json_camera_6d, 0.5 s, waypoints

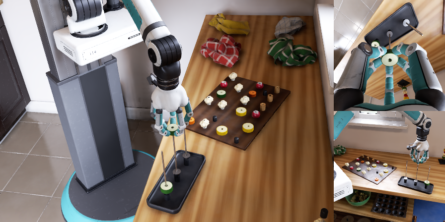R 16 49 1200, 8 80 59, 92 16 -35, 31, tips 0 -23 146, 22 -7 146, 14 19 146, -14 19 146, -21 -7 146. Base. Camera 1797, -8 -80 -59
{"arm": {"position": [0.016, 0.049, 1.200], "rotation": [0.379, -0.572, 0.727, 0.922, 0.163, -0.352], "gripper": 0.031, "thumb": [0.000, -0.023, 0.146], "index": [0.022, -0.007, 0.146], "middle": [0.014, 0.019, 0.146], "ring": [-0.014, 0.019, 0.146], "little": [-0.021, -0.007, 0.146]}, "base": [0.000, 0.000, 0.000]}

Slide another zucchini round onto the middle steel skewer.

{"arm": {"position": [0.021, 0.089, 1.230], "rotation": [0.379, -0.572, 0.727, 0.922, 0.164, -0.352], "gripper": 0.017, "thumb": [0.000, -0.018, 0.144], "index": [0.017, -0.005, 0.145], "middle": [0.011, 0.012, 0.143], "ring": [-0.010, 0.012, 0.143], "little": [-0.019, -0.005, 0.145]}, "base": [0.000, 0.000, 0.000]}
